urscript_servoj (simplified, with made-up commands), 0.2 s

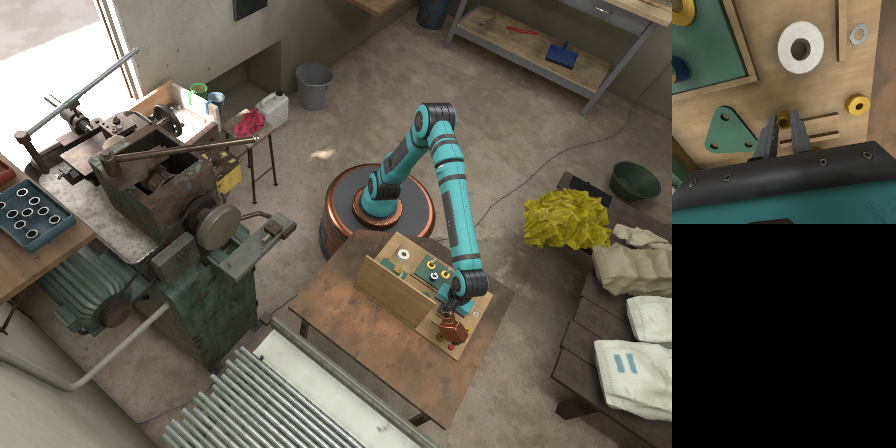R joints -45 13 97 0 69 46, 568 506 832, 1 0 -100, 1 100 0, 17. Base. Camera 1303 383 2077, -52 -25 -82, -58 80 13
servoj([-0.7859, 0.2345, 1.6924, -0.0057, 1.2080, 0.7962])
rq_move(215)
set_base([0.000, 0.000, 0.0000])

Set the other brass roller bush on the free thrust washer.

servoj([-0.7854, 0.2349, 1.6911, -0.0058, 1.2104, 0.7959])
rq_move(255)
set_base([0.000, 0.000, 0.0001])
